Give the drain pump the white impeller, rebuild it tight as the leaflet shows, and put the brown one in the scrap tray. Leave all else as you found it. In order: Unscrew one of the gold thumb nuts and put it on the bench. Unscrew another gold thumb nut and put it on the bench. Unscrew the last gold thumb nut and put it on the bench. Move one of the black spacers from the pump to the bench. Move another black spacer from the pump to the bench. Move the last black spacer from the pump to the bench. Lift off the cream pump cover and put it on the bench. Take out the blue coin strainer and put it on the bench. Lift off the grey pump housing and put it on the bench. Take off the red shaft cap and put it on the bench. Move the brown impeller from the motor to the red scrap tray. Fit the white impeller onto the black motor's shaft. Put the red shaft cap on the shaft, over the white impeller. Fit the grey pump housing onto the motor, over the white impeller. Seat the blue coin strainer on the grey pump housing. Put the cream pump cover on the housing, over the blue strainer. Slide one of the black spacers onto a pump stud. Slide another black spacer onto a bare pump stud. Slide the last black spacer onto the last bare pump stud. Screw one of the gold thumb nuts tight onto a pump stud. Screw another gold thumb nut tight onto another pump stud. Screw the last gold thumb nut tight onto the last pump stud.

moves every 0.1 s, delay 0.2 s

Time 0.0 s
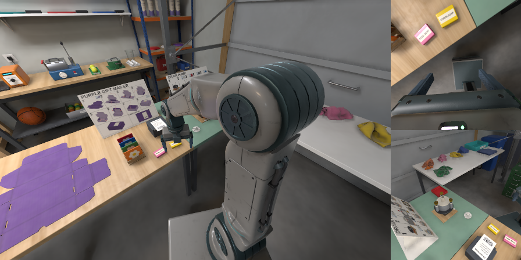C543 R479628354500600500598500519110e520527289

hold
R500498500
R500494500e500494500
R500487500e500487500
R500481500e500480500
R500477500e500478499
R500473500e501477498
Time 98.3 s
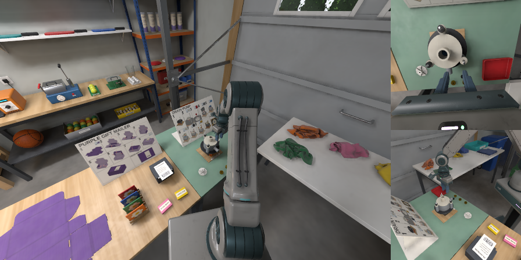C543 R537665408500600501578500563032e532552339

R465509527
R476521518500500500500
R488529509
R496529502
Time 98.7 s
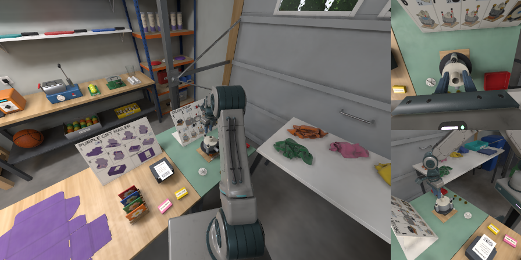C543 R520662421500600500578500563032e524559345

R501526500
R501519500
R500510500
R500503500
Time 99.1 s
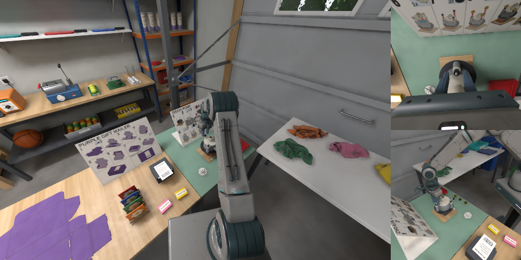C543 R517673423500600500578500563032e521566350

hold
R500500499500500500468
hold
hold
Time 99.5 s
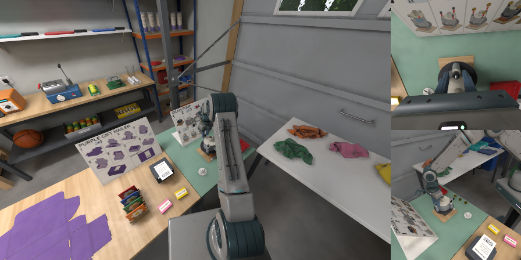C543 R517676423500600501578500563032e522567351

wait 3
R500494500
R500487500
R500479500
R501474498
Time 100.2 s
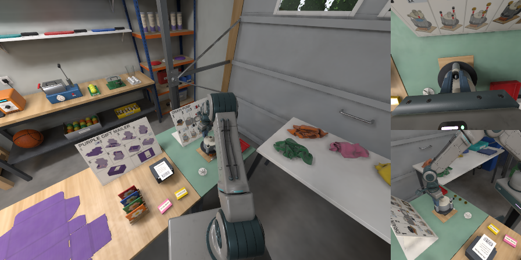C543 R517675423500600500578499563015e521567351

R507474491
R515478482
R526487470
R532494463
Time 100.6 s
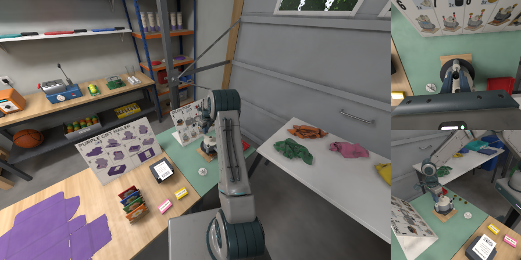C543 R518666422500600501578500563015e522561347

R535503459
R534511459
R533520460
R531525463
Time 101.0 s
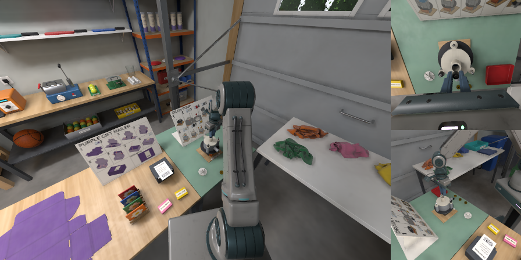C543 R530663408500600501578499563015e528551338

R528532466
R525538470
R520545475
R516548480
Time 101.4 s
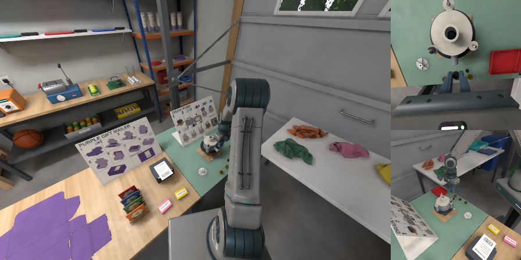C543 R542673393500600501578500563015e535549335

R512551485
R509551490
R505544495
R502534498
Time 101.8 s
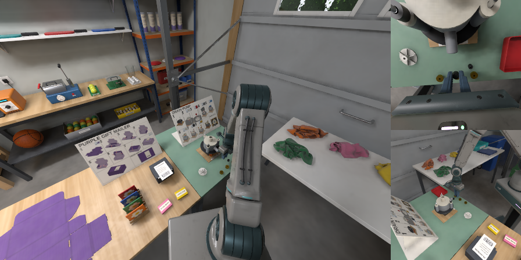C543 R549692384500600500578500563015e541557343

R500522499
R500514499
R500507500500499500500
R500502500
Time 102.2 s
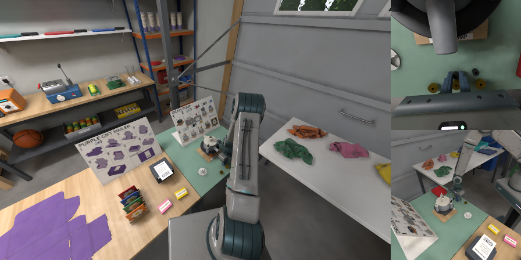C543 R551707383500600500578500563015e544567350

hold
hold
R500500500
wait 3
R500500500500500500517
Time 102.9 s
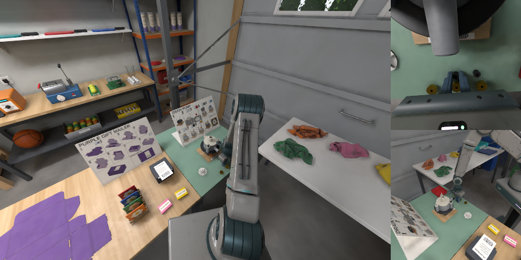C543 R551708383500600500577500564015e544568351

hold
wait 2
R500498500
R500492500
R499482500
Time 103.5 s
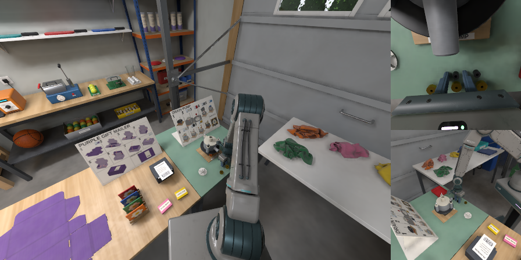C543 R551708383500600500577500564032e544568351

R497468502
R493457504
R488450507
R482450510
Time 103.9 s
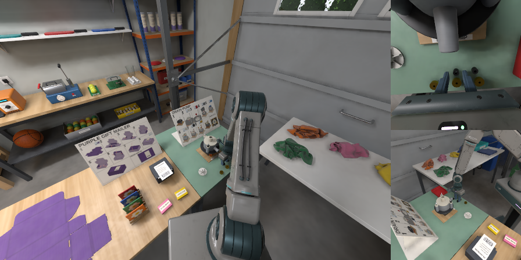C543 R550701383500600500577500564032e543563347

R476452513
R472455516
R468458518
R465463519
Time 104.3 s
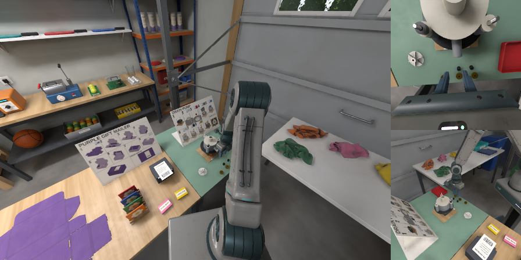C543 R543681387500600501577500564032e537551337

R462469521
R464480520
R473496515
R484512508
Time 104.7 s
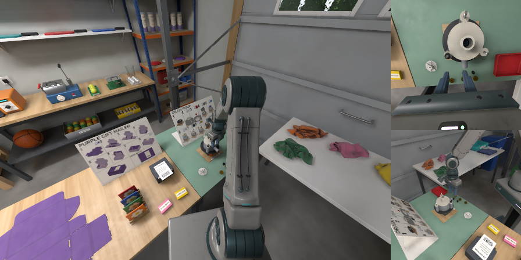C543 R530666394500600500577500564032e529546332

R493523503
R498526501500500500500
R500524500
R501517500
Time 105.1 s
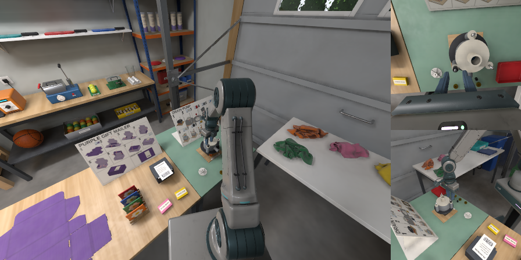C543 R522668399500600500577500564032e525549336

R501509500
hold
R500500500
R500499500500500500468
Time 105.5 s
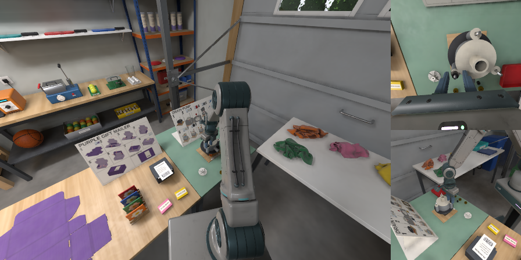C543 R522676399500600500577500564032e525553339

hold
hold
hold
hold
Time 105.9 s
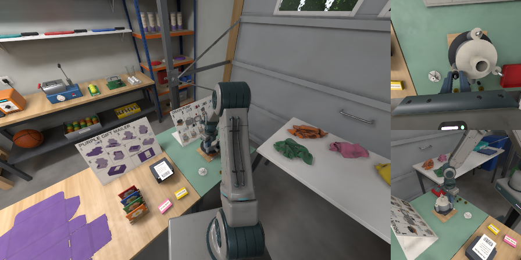C543 R522676399500600500577500564015e525553340

hold
R501494501
R501488501
R501479501
R502475500
R506480494
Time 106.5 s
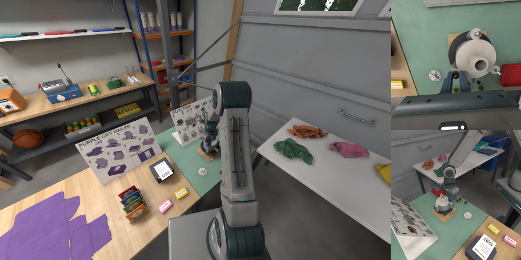C543 R522674399500600499577500564015e525552338

R511493486
R518511477
R522525472
R524535470
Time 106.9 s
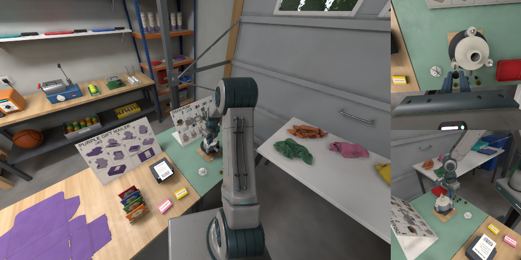C543 R524667396500600500577500564015e526547333

R522539471
R521542473
R519544475
R516547479
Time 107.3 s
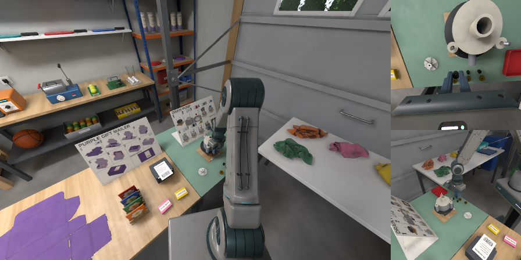C543 R533679385500600500577500564015e531548335

R513547483
R508541489
R504532494
R501521498
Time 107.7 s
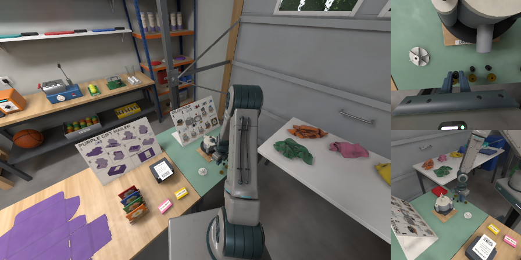C543 R539698376500600500577500564015e536558344

R500513500
R500506500
hold
hold
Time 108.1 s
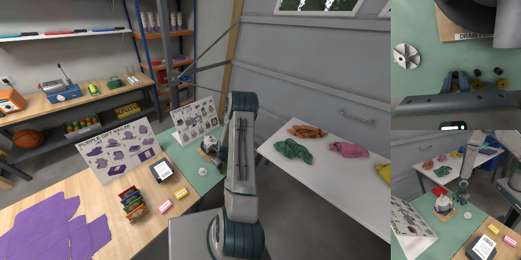C543 R541708374500600500577500564015e538565350

R500500500
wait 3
R500500500500500500517
hold
hold
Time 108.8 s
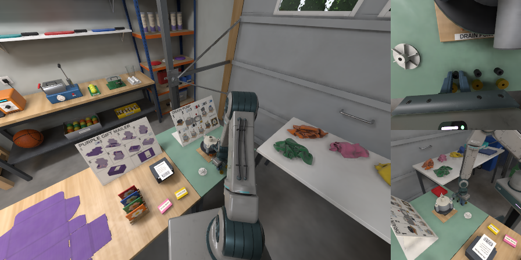C543 R541708375500600500577500564015e538565350

hold
R500498500
R500492500
R500482501
R499468504
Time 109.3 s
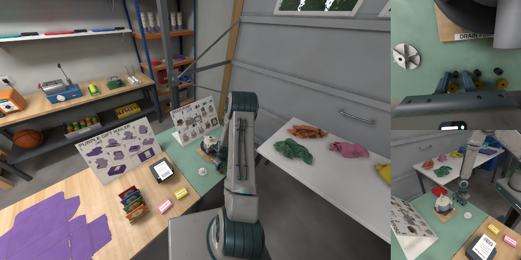C543 R541707374500600500577500564032e538565350

R497457508
R494451515
R492450521500500500516
R490452527
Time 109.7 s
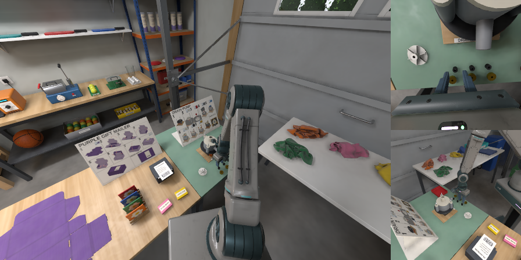C543 R540694377500600500577500564032e537556343

R489454531
R487457534
R486461537
R485465540
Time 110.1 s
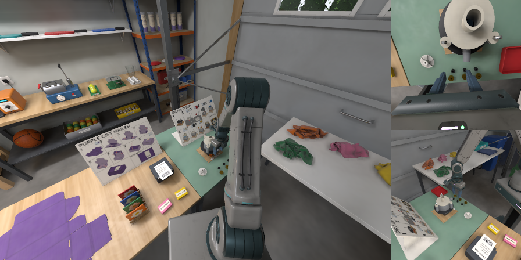C543 R536674388500600500577500564048e533547334

R485471542
R484481541
R486494535
R491511522
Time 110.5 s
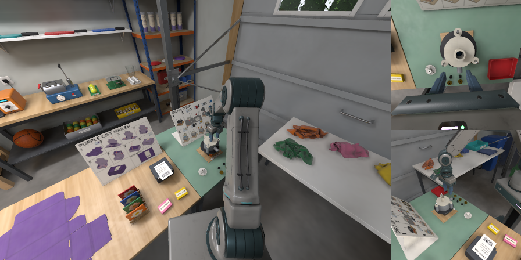C543 R530660404500600500577500564048e530548334

R497523511
R500529503
R500528501
R500524500
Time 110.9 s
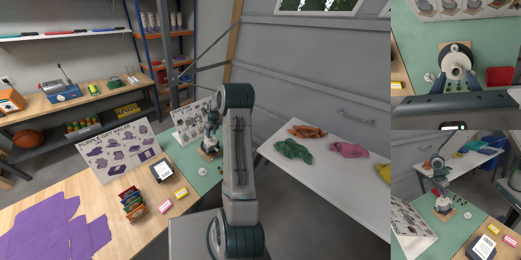C543 R526665412500600500577500564048e528554341

R500518499
hold
hold
hold
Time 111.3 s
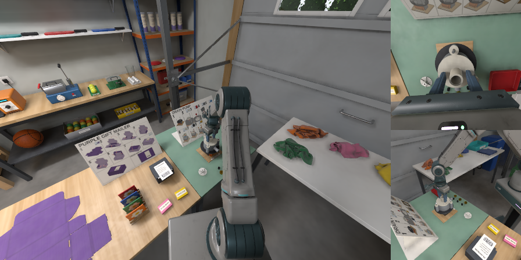C543 R526674412500600500577500564048e528559345

R500500500500500500460
R500500500500500500460
R500500500500500500470
hold
